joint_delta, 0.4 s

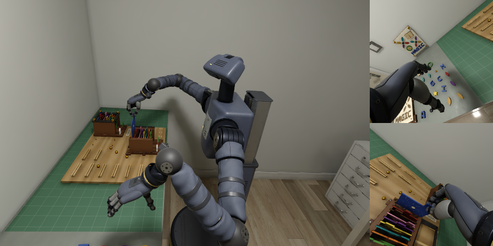R joints 98 58 -85 123 62 -82 64, 522 -219 240, 7 -6 -100, 100 2 7, 0, tips 15 42 124, 23 54 126, 6 54 125, -10 42 56, -22 42 51. L joints 6 62 35 121 70 -103 13, 407 455 246, 0 0 -100, -100 0 0, 96, tips 15 12 123, 21 -106 124, 4 -106 125, -13 -107 122, -28 -104 102. Torso joints 653. Base. Camera 306 902 784, -7 -88 -46, -100 4 7

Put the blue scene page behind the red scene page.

R489499497503489508509500t501517493i498492497m499491495r500501500l500500500 B500500500
